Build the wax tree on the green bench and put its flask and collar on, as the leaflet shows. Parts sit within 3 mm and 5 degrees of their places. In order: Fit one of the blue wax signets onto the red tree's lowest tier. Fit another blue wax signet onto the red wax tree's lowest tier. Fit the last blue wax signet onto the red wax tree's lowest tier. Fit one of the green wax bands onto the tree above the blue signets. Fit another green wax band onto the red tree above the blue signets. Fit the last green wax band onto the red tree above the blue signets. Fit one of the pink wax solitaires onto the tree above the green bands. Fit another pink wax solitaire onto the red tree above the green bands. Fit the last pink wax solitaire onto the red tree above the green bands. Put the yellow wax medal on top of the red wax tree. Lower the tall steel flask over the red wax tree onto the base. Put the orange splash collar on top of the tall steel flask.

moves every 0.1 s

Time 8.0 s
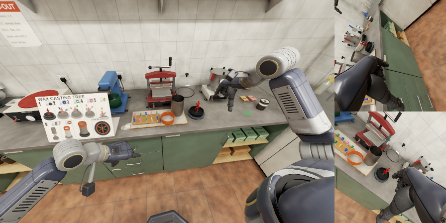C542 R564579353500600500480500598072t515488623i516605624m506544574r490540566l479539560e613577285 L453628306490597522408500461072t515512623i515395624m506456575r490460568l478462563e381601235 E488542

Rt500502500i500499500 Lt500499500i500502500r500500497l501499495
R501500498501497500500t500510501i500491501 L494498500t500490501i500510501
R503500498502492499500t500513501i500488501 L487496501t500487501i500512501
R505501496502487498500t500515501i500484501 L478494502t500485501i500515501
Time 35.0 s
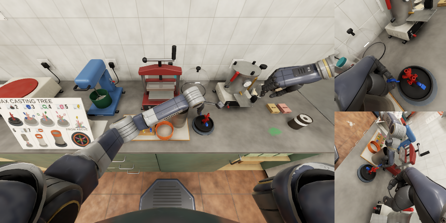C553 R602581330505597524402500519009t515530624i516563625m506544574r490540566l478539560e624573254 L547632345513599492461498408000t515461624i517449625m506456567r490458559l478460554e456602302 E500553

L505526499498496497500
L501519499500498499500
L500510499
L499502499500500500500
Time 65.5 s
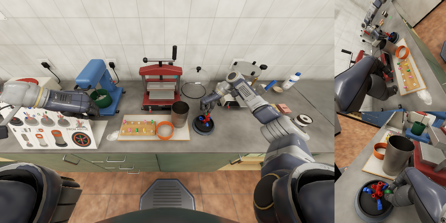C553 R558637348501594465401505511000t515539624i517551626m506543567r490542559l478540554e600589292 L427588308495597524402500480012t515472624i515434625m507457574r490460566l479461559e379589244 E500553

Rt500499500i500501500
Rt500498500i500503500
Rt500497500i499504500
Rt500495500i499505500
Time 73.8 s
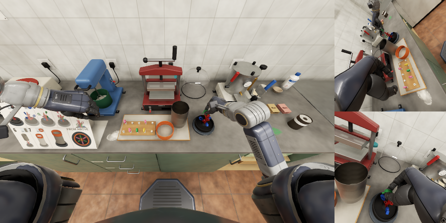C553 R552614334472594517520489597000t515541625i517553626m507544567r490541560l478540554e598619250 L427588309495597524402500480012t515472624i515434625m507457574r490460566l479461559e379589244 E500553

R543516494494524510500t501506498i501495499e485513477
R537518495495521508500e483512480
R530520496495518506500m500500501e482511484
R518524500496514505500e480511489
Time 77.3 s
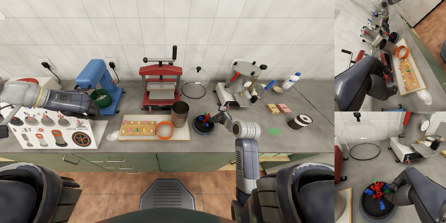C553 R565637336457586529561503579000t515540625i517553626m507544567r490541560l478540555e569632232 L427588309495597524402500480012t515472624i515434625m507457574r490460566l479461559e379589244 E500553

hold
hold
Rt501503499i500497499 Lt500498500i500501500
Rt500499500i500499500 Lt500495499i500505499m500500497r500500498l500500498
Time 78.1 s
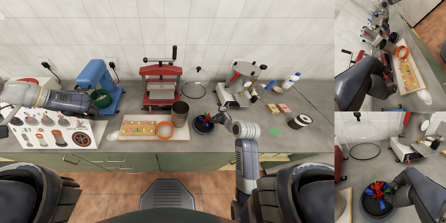C553 R565637336457586529561504579000t515537625i517557626m507544568r490541560l478540555e568632232 L427588309495597524402500480007t515469624i516437625m506457573r490460565l479461559e379589244 E500553

Rt500489500i498514499m500499504l500500502 Lm500500497r500500497l500500498
R501499499t500492500i498510499m500499505 Ll501500497
Ri499504500r500500502l500500502 Lm500500497r500500497
Ri500499500m499500502r500500502 Lt500499500m500500497r500499498l501499498
Rm499500502r500500502 Lr500499498l500499498
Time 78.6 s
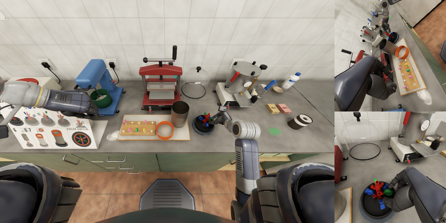C553 R565637336457586529561504579013t515528624i515567626m506543573r490541563l478540558e568632232 L427588309495597524402500480003t515466623i516439624m507456568r490459561l479460555e379589244 E500553

Rr500500502l501500501 Lt500504502i500497502m500500505r500500505l500500504
R503496498 L503503500t500500501i500499501r500501504l500501504
R506489495 L508510503t500503501i500498501m500500502r500500502l500500502
R509481493r500499501l500499501 L514519507500501500500m500500502r500500502l500500501
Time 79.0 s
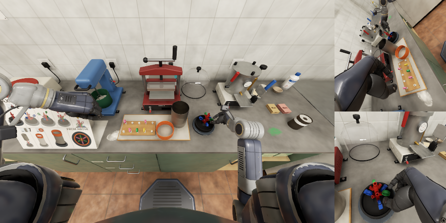C553 R566634335457586529561503579013t515527625i515567625m506543574r490541565l479540558e570632233 L429592310495597524402500480006t515468624i516437625m507457572r490460564l479461558e380591245 E500553

R512475492e526493504 L519528510i499499500l500500501
R513475492501498499500e530490503 L525536514501500500500
R512480494502494498500e527490501 L529542517502500499500
R510487495502490496500e521491499 L531546518502501499500
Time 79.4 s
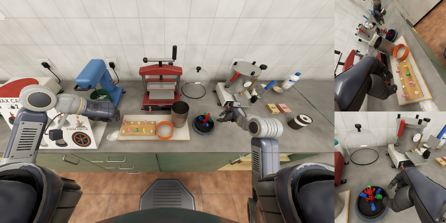C553 R571624333458586528556500583013t515527625i515567625m506543574r490540566l478539559e581628234 L440609317496597525402501481008t515470624i515436625m507457574r490460566l479461559e385601247 E500553

R508493497502488495500 L531547518502501500500
R509497497503485493500 L529543516503502500500e518522502
R511497497504481491500 L525538513505503499500e517520497
R512497496504477490500 L519535510506503498500e518520492
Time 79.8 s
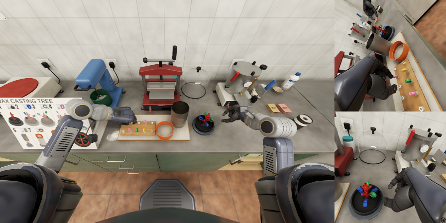C553 R576623331462590521532491594013t515527625i515567625m506543574r490540566l478539559e589624231 L453628324498595530401503485008t515470624i515436625m507457574r490460566l479461559e393611248 E500553

R514497495505475490500 L512533506505503498500
R514496495506475489500 L506528503503502499500
R514496496506474488500 L502522501502501500500
R513497496505474488500 L500514499
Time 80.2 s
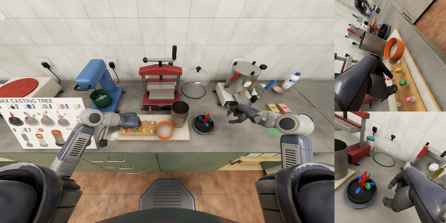C553 R583621330472595515491482598013t515527625i515567625m506543574r490540566l478539559e598617229 L455639326500594534401505488008t515470624i515436625m507457574r490460566l479461559e400617244 E500553

R513497495505474489500 L500506499
R513497495505474489500 L500501499
R513496495505474488500
R513496495505473488500
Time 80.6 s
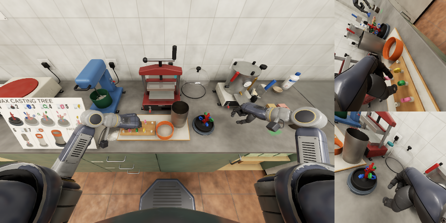C553 R589620328483598513450480584013t515527625i515567625m506543574r490540566l478539559e606610232 L455640326500594534401505487008t515470624i515436625m507457574r490460566l479461559e400618243 E500553

R513497495505473488500e517482509
R513497494505474488500e516482509
R513497494505474488500e514483510
R513497494505475489500e512484510
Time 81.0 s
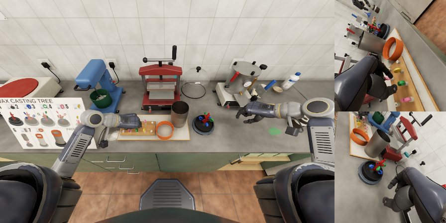C553 R595619326495599516418487556013t515527625i515567625m506543574r490540566l478539559e613603236 L455640326500594534401505487008t515470624i515436625m507457574r490460566l479461559e400618243 E500553

R512497495505476489500e511485510
R511497495505478490500
R509498496504481492500
R507498496502486493500
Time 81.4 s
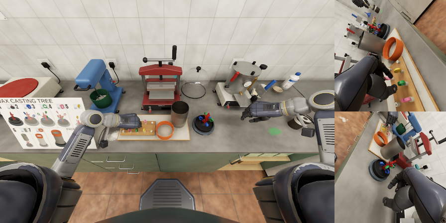C553 R600618325503597522404496527013t515527625i515567625m506543574r490540566l478539559e617597239 L455640326500594534401505487008t515470624i515436625m507457574r490460566l479461559e400618243 E500553

R505499497502490495500
R503499498501494497500
hold
hold
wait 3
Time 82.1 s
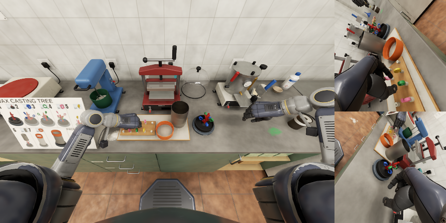C553 R602618324505597523402500520013t515527625i515567625m506543574r490540566l478539559e618595241 L455640326500594534401505487008t515470624i515436625m507457574r490460566l479461559e400618243 E500553

R498499499 L498500499
L497500499
hold
hold
hold
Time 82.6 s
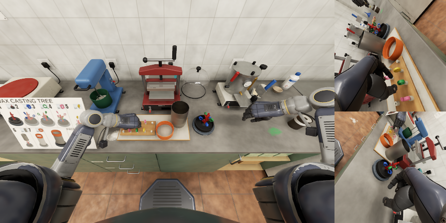C553 R602618324505597523402500520013t515527625i515567625m506543574r490540566l478539559e618595241 L454640326500594534401505487008t515470624i515436625m507457574r490460566l479461559e400618242 E500553

L499505500
L499510500500499500500
L500513499
L500514499
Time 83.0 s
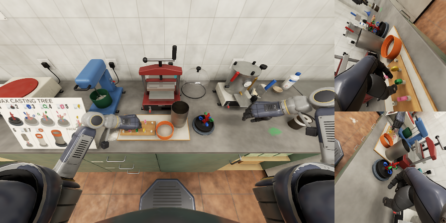C553 R602618324505597523402500520013t515527625i515567625m506543574r490540566l478539559e618595241 L454644326500594534401505486008t515470624i515436625m507457574r490460566l479461559e402619241 E500553

L499514499
L499511499
L500506499
hold
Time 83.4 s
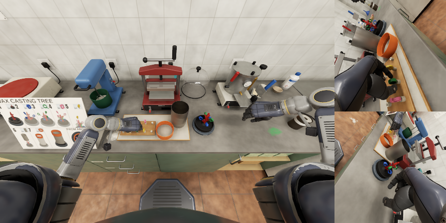C553 R602618324505597523402500520013t515527625i515567625m506543574r490540566l478539559e618595241 L454649326500594534401505486008t515470624i515436625m507457574r490460566l479461559e404620239 E500553

hold
hold
Lt500495500i501504500
hold
Lt500495500i501505500
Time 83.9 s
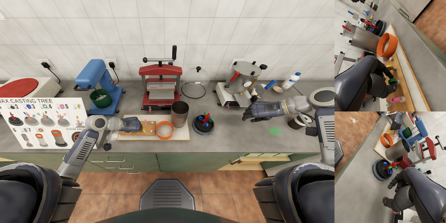C553 R602618324505597523402500520013t515527625i515567625m506543574r490540566l478539559e618595241 L454649326500594534401505487002t515466624i516440625m507457574r490460566l479461559e404620239 E500553

Lt500495500i500504500
Lt500496500i500504500
Lt500496500i500505500
Lt500496500i501505500
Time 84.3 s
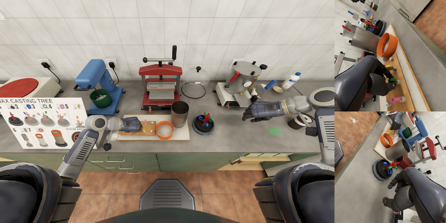C553 R602618324505597523402500520013t515527625i515567625m506543574r490540566l478539559e618595241 L454649326500594534401504487000t515461624i516445626m507457574r490460566l479461559e404620239 E500553

Lt500495500i501505500
L499498499t500497499i500503499r500500499
L499495499t500495498i500505498m500500498r500500497l500500498
L500491499i501505498m500500497
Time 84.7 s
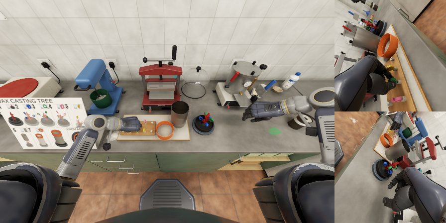C553 R602618324505597523402500520013t515527625i515567625m506543574r490540566l478539559e618595241 L454647326500594534401504487000t515460624i516447625m507457573r490460565l479461558e403620240 E500553

L500487499t501493498i501506498m500500497r500500497l501500497
L500482499m500500497r500500497
L501476499500499499500
L506471500499495498500m500500497r499499498l500499498
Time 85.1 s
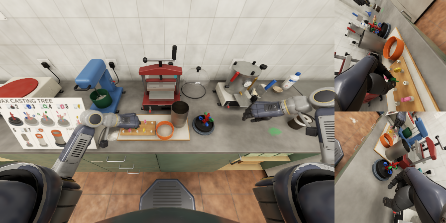C553 R602618324505597523402500520013t515527625i515567625m506543574r490540566l478539559e618595241 L455638326500594534401505485000t515459624i516447625m507457570r491460562l479461556e401618243 E500553

L515469501498490496500e496495515
L524473502497486494500e501499516
L530479502496482492500
L536482503495478490500
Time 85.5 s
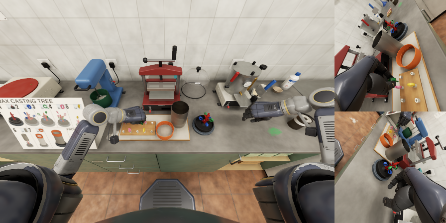C553 R602618324505597523402500520013t515527625i515567625m506543574r490540566l478539559e618595241 L467628328502596528409513461000t515459624i516447625m507457568r490459561l479460555e402618250 E500553

L540482504494475490500
L543482504494473489500m500499499r500499499
L543482503494472488500i501507498
L542482503494473488500l500500499
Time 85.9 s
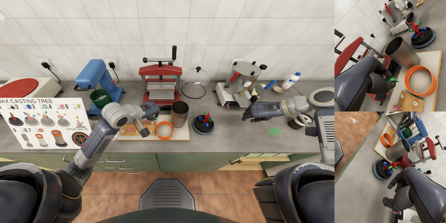C553 R601618324505597523402500520013t515527625i515567625m506543574r490540566l478539559e618595241 L486620329508597521435521427000t515459624i516447626m507456567r490458560l479460554e412622262 E500553

L543482503494473489500
L543483504494473489500
L543485504494473488500e539488545
L544488503494473488500e543485541
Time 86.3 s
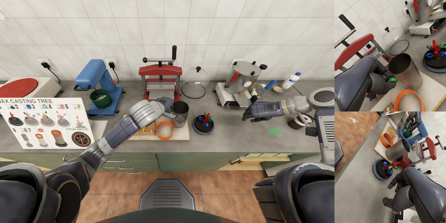C553 R601618324505597523402500520013t515527625i515567625m506543574r490540566l478539559e618595241 L505613332517597516474520406000t515459624i516447626m507456567r490458560l478460554e427619282 E500553

L544490502494473488500
L543494502494473488500
L543499501494473489500
L543506501494473489500
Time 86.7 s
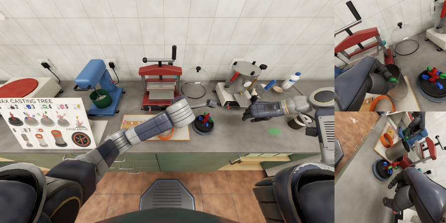C553 R601618324505597523402500520013t515527625i515567625m506543574r490540566l478539559e618595241 L525611333527595516517512402000t515459624i516447626m507456567r490458560l478460554e450613293 E500553

L543515502494474488500e545490502
L539521502495476489500
L533522501496478491500
L527524500496482492500
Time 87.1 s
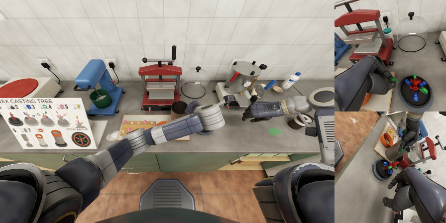C553 R601618324505597523402500520013t515527625i515567625m506543574r490540566l478539559e617595241 L542621335534592520552499414000t515459624i516447626m507456567r490458560l478460554e468610292 E500553

L521527501497487494500
L513526500498492496500
L505522499499496497500
L501514499
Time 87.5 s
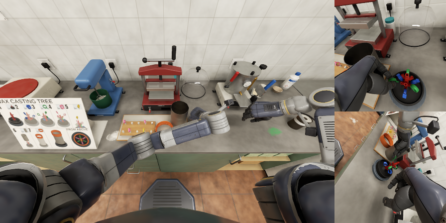C553 R601618324505597523402500520013t515527625i515567625m506543574r490540566l478539559e617595241 L548632335537591521561494421000t515459624i516447626m507456567r490458560l478460554e473611288 E500553

hold
L499500499500500500500
hold
hold
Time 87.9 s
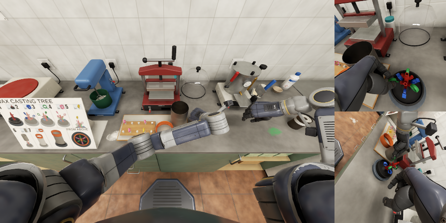C553 R601618324505597523402500520013t515527625i515567625m506543574r490540566l478539559e617595241 L548632335537591521561494421000t515459624i516447626m507456567r490458560l478460554e473611288 E500553

L500502498503500500500
L501504497505500501500
L502504498504500500500
L503503500
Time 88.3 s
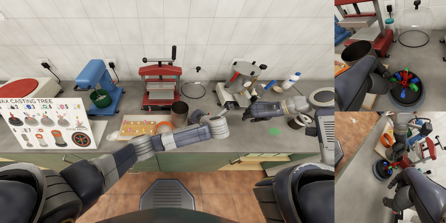C553 R601618324505597523402500520013t515527625i515567625m506543574r490540566l478539559e617595241 L549634335537589526561498421000t515459624i516447626m507456567r490458560l478460554e473612287 E500553

L502503501501499499500
L502503502
L502503501501500498500
L501503501
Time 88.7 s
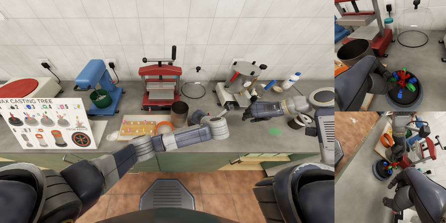C553 R601618324505597523402500520013t515527625i515567625m506543574r490540566l478539559e617595241 L550636336538588527561498421000t515459624i516447626m507456567r490458560l478460554e474612287 E500553

L500503500501500498500
L500503500502500497500
L499502499503500495500
L498502498504500494500
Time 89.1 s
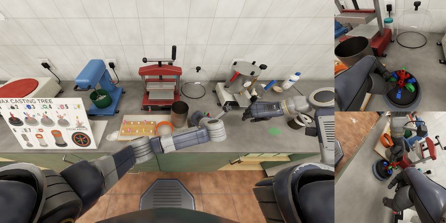C553 R601618324505597523402500520013t515527625i515567625m506543574r490540566l478539559e617595241 L551637337543585530561497421000t515459624i516447626m507456567r490458560l478460554e472614286 E500553

L498501498503500495500
L498500499502500496500
hold
hold
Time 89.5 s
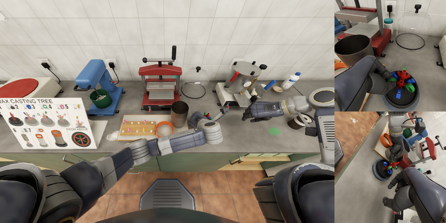C553 R601618324505597523402500520013t515527625i515567625m506543574r490540566l478539559e618595241 L551637336547582532561496421000t515459624i516447626m507456567r490458560l478460554e469616284 E500553

Lt501495499i501505499
Lt500498500i500502500
Lt500501500i500499500
Lt500502499i500498499
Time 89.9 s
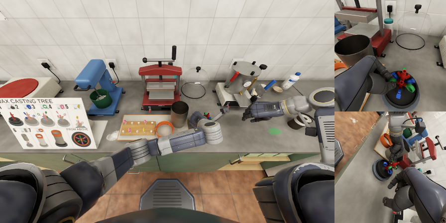C553 R601618324505597523402500520013t515527625i515567625m506543574r490540566l478539559e618595241 L550637336547582532561496421000t515462625i516447626m507456567r490458560l478460554e469616284 E500553

Lt500503499i499497499
Lt501503500i499492501
Lt500511500i498484499m500500503r500500502l500500502
Lt500509500i498484498m500501505r500500503l500500503
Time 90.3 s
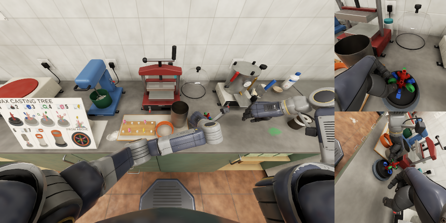C553 R601618324505597523402500520013t515527625i515567625m506543574r490540566l478539559e617595241 L551637336547582532561496421007t515469625i515439627m507456569r490458561l478460555e469616284 E500553

Li499488497m500500505r500499503
Lt500501500i500497500r500500502
L498499499i500501501m499500502r500500502l500500502
Li500503501
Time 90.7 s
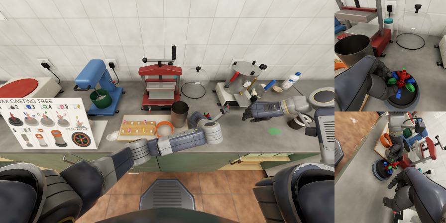C553 R601618324505597523402500520013t515527625i515567625m506543574r490540566l478539559e617595241 L550637336547582532561496421013t515472625i515433625m506456573r490458564l478460558e469616284 E500553

L498498498m500500502
L495492496m500500501r500501501e498498504
L491485494l501501501
L487474492r500501501
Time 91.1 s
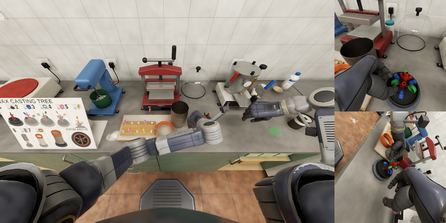C553 R601618324505597523402500520013t515527625i515567625m506543574r490540566l478539559e617595241 L548632335547582532561496421012t515472625i515434626m506457574r490459565l478460559e468616285 E500553

L484467491500501501500r500501501
L483466494501505502500
L482469498502508504500
L482477500503511506500
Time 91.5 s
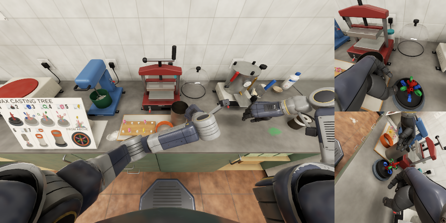C553 R601618324505597523402500520013t515527625i515567625m506543574r490540566l478539559e618595241 L541618333546584530553501416012t515472625i515434626m506457574r490460566l479461559e465615287 E500553

L482484501504512506500e482499507
L481489502504512506500
L481492502503513507500
L481494501503513507500
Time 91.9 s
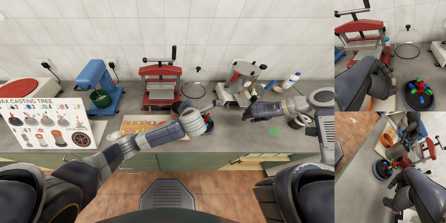C553 R601618324505597523402500520013t515527625i515567625m506543574r490540566l478539559e618595241 L532614334542587525535510407012t515472625i515434626m506457574r490460566l479461559e456616289 E500553

L479493501504514507500
L475493502504517508500
L471494503505520510500
L467495503506522511500e462503493
